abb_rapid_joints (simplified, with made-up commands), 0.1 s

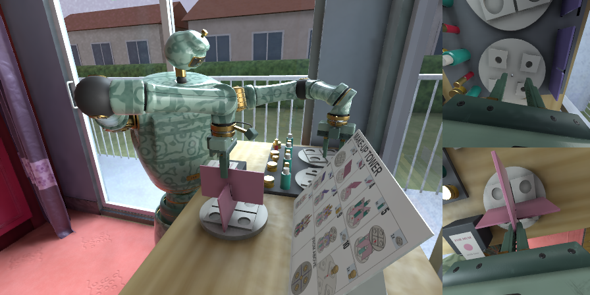R joints 126 15 -101 103 -100 97 12, 456 -10 147, 0 0 -100, 68 -73 0, 4. L joints 123 71 -105 101 133 -111 3, 501 409 118, 0 0 -100, 89 46 0, 37. Torso joints 203. Base. Camera 989 -305 469, -82 44 -37, 49 87 -4
T_ROB_R: MoveAbsJ [126.2,14.6,-100.8,102.6,-100.2,96.9,12.3], v10, fine, tool0;
T_ROB_R: g_MoveTo 4.0;
T_ROB_L: MoveAbsJ [123.0,70.7,-105.0,101.1,132.6,-111.2,3.4], v10, fine, tool0;
T_ROB_L: g_MoveTo 37.0;
Set_torso [202.8];
Set_base [0.0,0.0,0.0];

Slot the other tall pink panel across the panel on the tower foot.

T_ROB_R: MoveAbsJ [125.8,14.0,-101.0,101.7,-100.4,96.7,12.0], v40, fine, tool0;
T_ROB_R: g_MoveTo 0.3;
Set_base [0.1,0.0,0.0];
